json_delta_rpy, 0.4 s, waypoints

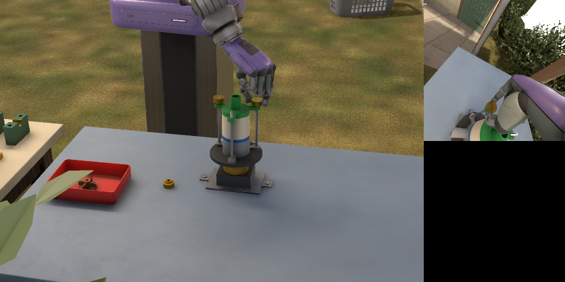R 535 442 1000, 0 -1 -100, 24 97 -1, 7, tips 15 30 122, 15 67 123, 6 36 85, -8 31 77, -18 32 68. Base. Camera 1735 777 1561, -83 -30 -47, -33 94 -2

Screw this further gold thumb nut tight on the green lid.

{"arm": {"position": {"x": 0.4, "y": 0.3, "z": 0.3}, "rotation": {"roll": 0.5, "pitch": 0.1, "yaw": 12.6}, "grip": 0.00, "thumb": {"thumb_x": 2.5, "thumb_y": 19.3, "thumb_z": -7.2}, "index": {"index_x": 3.1, "index_y": -21.4, "index_z": -5.0}, "middle": {"middle_x": 0.0, "middle_y": -1.7, "middle_z": -3.0}, "ring": {"ring_x": 0.0, "ring_y": 0.0, "ring_z": -2.0}, "little": {"little_x": 2.1, "little_y": -0.7, "little_z": -2.8}}, "base": {"forward": 0.1, "left": -0.1, "turn_left": 0.0}}
